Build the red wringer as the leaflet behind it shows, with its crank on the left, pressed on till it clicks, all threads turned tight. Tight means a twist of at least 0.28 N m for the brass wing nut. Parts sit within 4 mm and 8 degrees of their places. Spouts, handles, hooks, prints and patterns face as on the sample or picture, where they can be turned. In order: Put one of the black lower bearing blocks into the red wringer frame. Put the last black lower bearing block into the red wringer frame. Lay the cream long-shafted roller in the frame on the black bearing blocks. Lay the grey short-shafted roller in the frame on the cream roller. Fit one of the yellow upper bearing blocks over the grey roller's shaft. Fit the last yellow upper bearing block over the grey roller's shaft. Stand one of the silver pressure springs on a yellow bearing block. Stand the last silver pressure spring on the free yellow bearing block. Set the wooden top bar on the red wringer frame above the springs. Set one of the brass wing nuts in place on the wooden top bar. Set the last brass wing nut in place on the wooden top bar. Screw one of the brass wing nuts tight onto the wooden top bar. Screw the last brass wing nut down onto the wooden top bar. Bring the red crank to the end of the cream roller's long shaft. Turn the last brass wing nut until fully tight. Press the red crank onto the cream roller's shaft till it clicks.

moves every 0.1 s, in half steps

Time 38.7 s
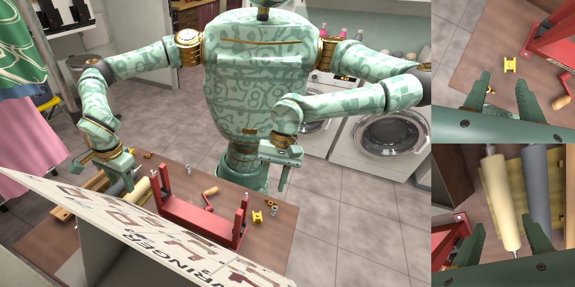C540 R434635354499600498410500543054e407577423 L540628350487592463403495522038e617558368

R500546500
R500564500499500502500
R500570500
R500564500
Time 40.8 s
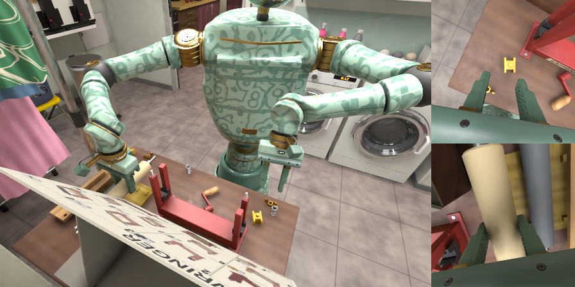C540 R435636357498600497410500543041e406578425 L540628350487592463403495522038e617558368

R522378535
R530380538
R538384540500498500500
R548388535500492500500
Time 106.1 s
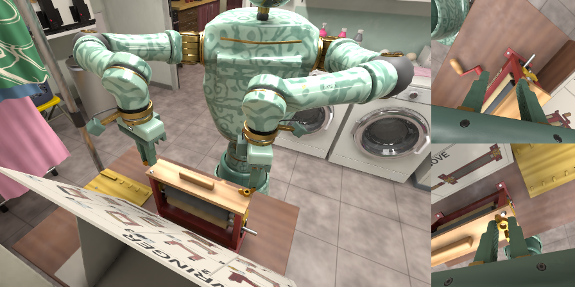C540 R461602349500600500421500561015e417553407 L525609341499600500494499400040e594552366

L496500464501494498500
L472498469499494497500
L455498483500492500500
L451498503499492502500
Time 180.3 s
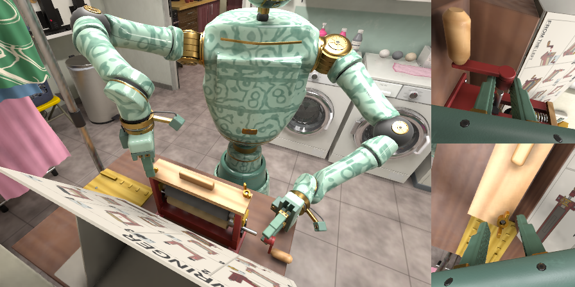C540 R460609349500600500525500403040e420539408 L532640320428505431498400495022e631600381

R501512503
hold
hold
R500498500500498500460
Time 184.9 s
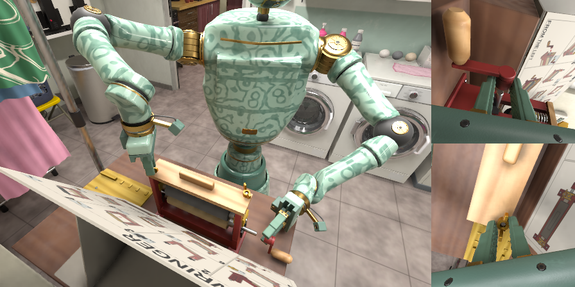C540 R460610349500600500513500401033e421539408 L532640320428505431498400495022e631600381

hold
hold
R502498501
R502492501e506486500
R500482500500498500500e506484502
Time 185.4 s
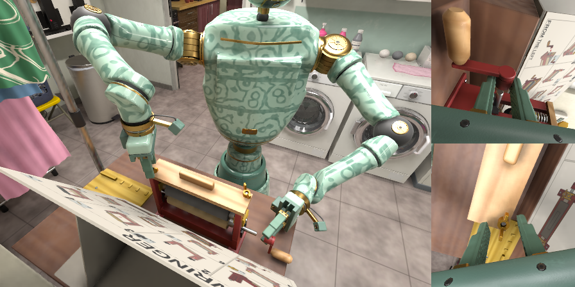C540 R460609349500600500513500401040e421538408 L532640320428505431498400495022e631600381

R499476502500492500500e500490506
R499476502500488500500e498496504
R501496503500484500500
R502516501500486500500
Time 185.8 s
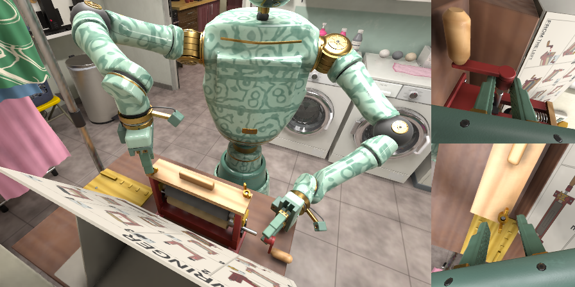C540 R460605349500600500520500402040e421537409 L532640320428505431498400495022e630600381

R500522500500492500500
R499518502
R501510503
hold
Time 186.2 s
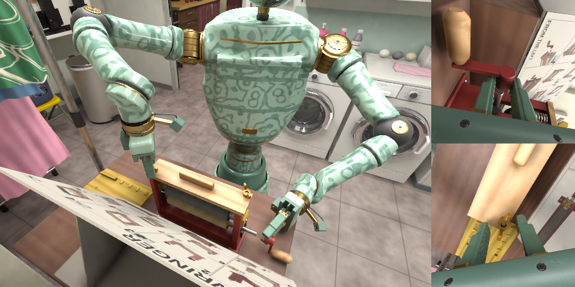C540 R460610349500600500526500403040e421540408 L532640320428505431498400495022e630600381

R500500500
R500500500500500500460
hold
R499498502
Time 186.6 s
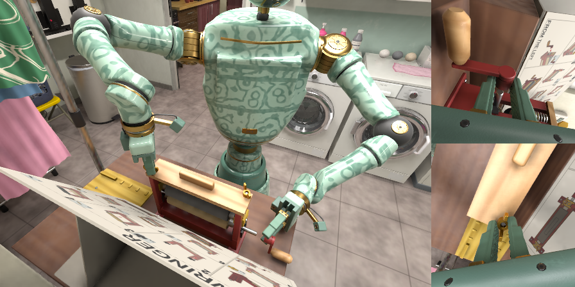C540 R460610349500600500526500403015e421540408 L532640320428505431498400495022e630600381

hold
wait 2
R499498502500502500500
R499498502500514500500
R499498502500524500500
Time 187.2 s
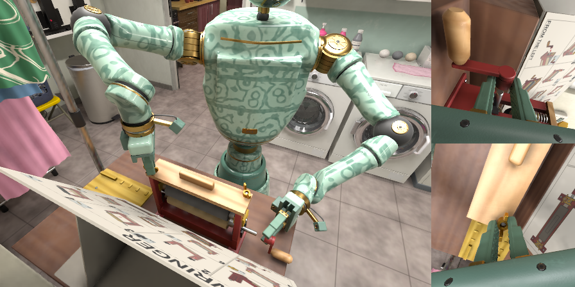C540 R460610349500600500521500402015e421539408 L533640320428505431498400495022e630600381

R499498502500516500500
hold
hold
R499498502500500500525
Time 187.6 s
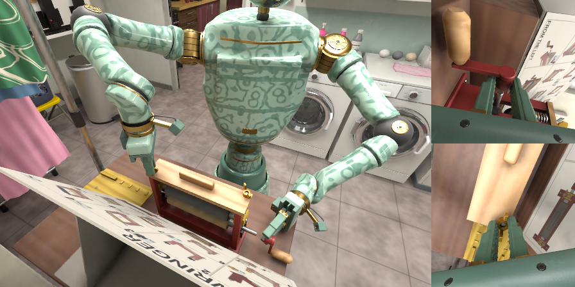C540 R460610349500600500514500401015e421539408 L532640320428505431498400495022e630600381

hold
hold
hold
R502498501
R502492501
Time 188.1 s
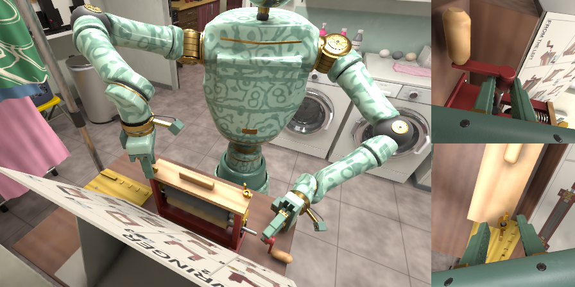C540 R460610349500600500514500401040e421539408 L532640320428505431498400495022e630600381

R500482500
R499476502500494500500
R501476503500486500500
R502494501500484500500
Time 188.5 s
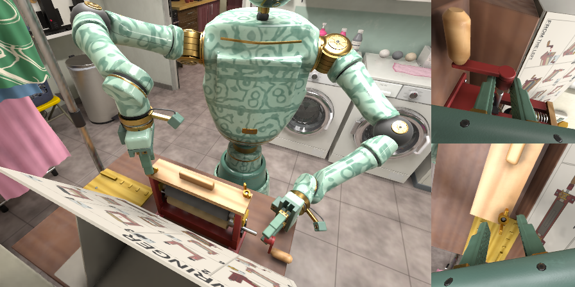C540 R460605349500600500519500402040e421537409 L532640320428505431498400495022e630600381

R502516501500486500500
R499524502
R499518502
R499510502
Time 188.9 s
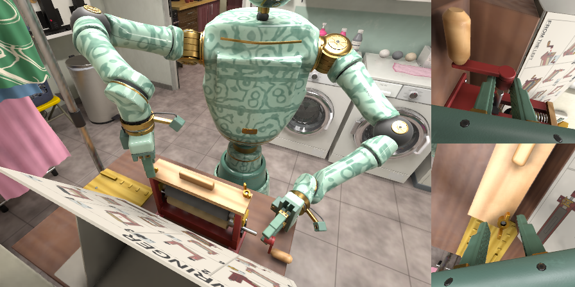C540 R460609349500600500525500403040e421539408 L532640320428505431498400495022e630600381

hold
hold
R500498500500498500460
hold
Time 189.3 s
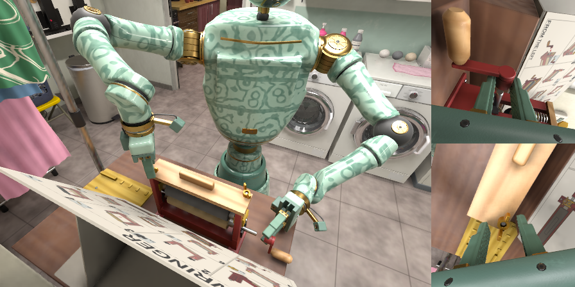C540 R460610349500600500526500403040e421540408 L532640320428505431498400495022e630600381

hold
hold
hold
hold
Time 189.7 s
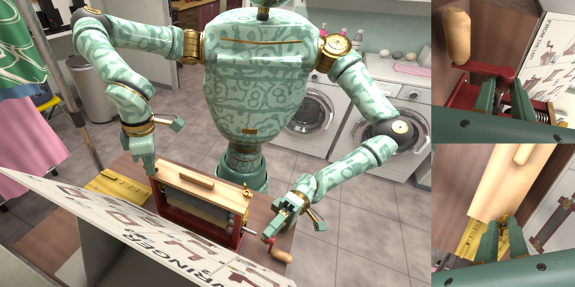C540 R460610349500600500526500403015e421540408 L532640320428505431498400495022e630600381

hold
hold
R501500503500504500500
R501500503500514500500
R501500503500524500500
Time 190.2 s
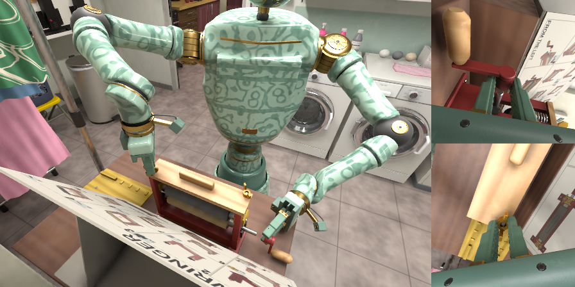C540 R460610349500600500519500402015e421539408 L532640320428505431498400495021e630600381

R501500503500518500500
hold
hold
R501500503500500500525
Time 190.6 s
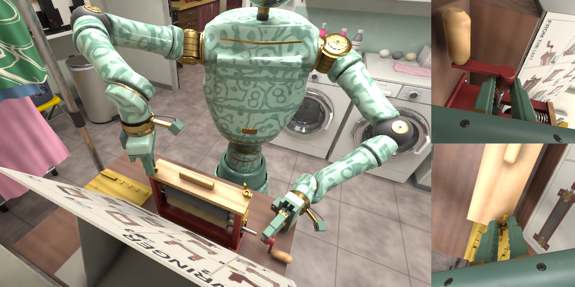C540 R460610349500600500514500401015e421539408 L532640320428505431498400495021e630600381

hold
hold
R500498500
hold
R500490500
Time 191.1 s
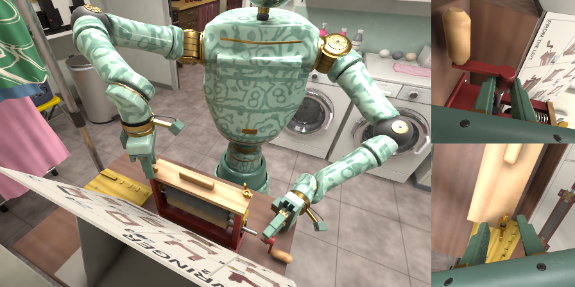C540 R460610349500600500513500401040e421539408 L532640320428505431498400495021e630600381

R499482502
R499476502500492500500
R500476500500486500500
R500494500500484500500
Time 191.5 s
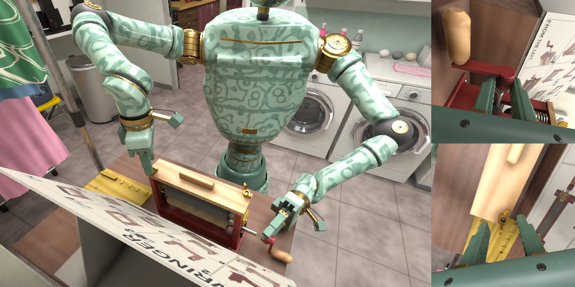C540 R460605349500600500519500402040e421537409 L532640320428505431498400495021e630600381

R501514503500486500500
R501522503500492500500
R500520500
R500510500
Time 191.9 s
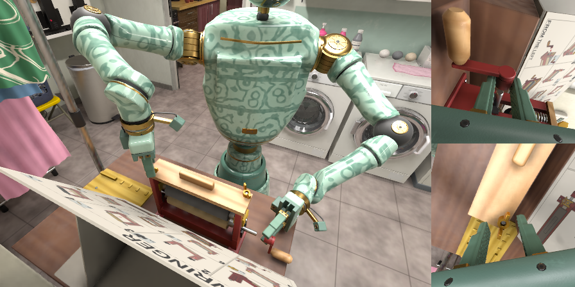C540 R460609349500600500525500403040e421540408 L532640320428505431498400495021e630600381

hold
R501500503
R501500503498500499460
hold
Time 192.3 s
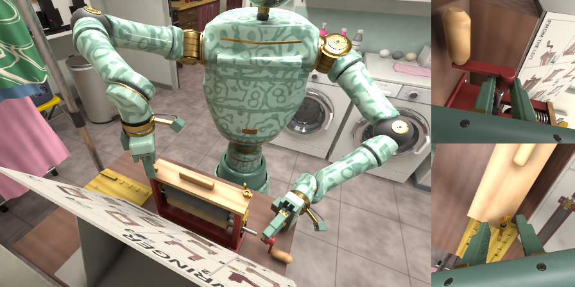C540 R461610349500600500525500403025e420540408 L532640320428505431498400495021e630600381

hold
hold
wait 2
R499498502500506500500
R499498502500520500500
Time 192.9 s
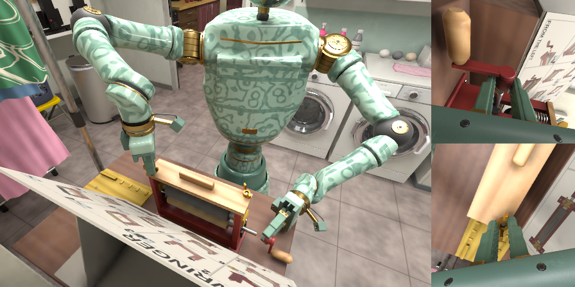C540 R461610349501600500525499403015e420540408 L532640320428505431498400495021e630600381

R499498502500522500500
hold
hold
R499498502502502501525
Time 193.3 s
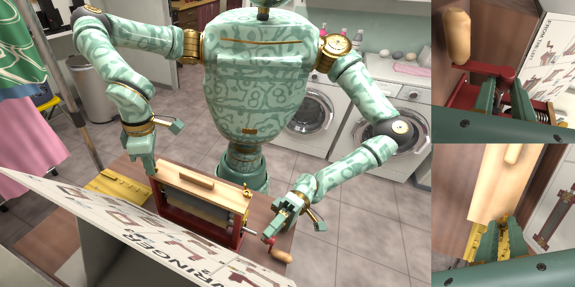C540 R461610349501600500514499401015e421539408 L532640320428505431498400495021e630600381

hold
R499498502500500500500
hold
hold
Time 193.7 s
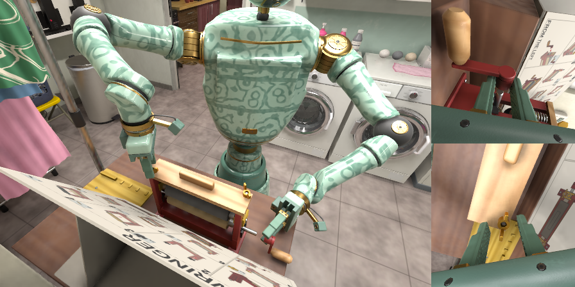C540 R460610349501600500513500401040e421539408 L532640320428505431498400495021e630600381

R500492500
R500482500500498500500
R502476501500492500500
R501476503500488500500
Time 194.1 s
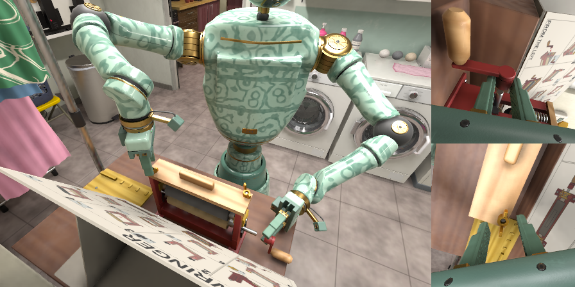C540 R460607349501600500516500401040e421538409 L532640320428505431498400495021e630600381

R499494502499486502500
R499516502500486500500
R500524500500490500500
R500520500
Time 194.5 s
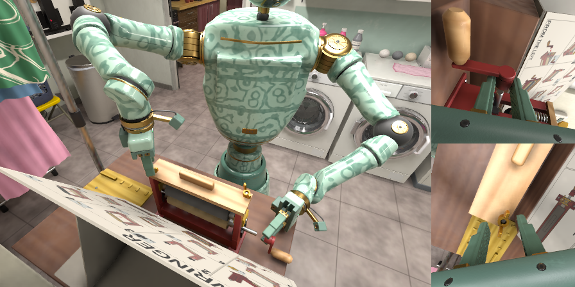C540 R460608349500600500525500403040e420539408 L532640320428505431498400495021e630600381

hold
R501502503
hold
R499500502500500500460
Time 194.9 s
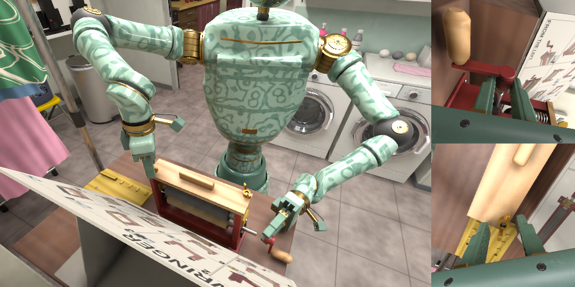C540 R460610349500600500526500403040e420540408 L532640320428505431498400495021e630600381

hold
hold
hold
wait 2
R499498502500508500500
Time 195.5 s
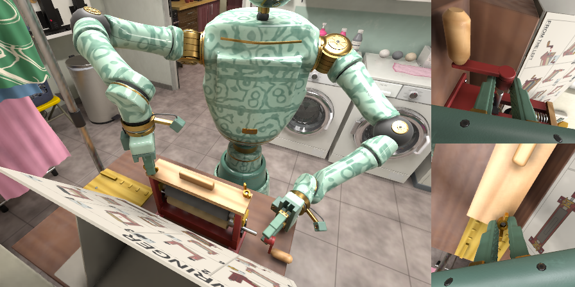C540 R460610349500600499526499403015e420540408 L532640320428505431498400495021e630600381

R499498502500520500500
R499498502500522500500
hold
hold
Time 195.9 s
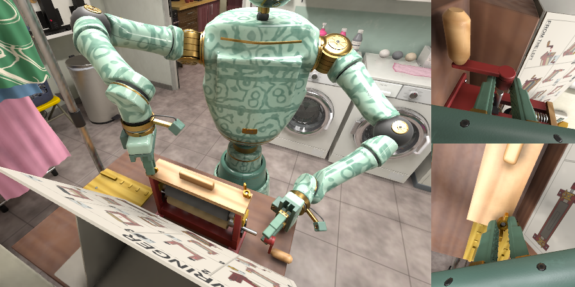C540 R460610349500600500514499401015e421539408 L532640320428505431498400495021e630600381

R499498502500500500525
hold
hold
hold
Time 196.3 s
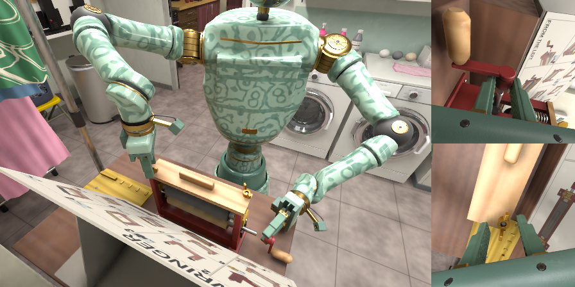C540 R460610349500600500514500401040e421539408 L532640320428505431498400495021e630600381

R502498501
R502492501
R500482500
R499476502500494500500
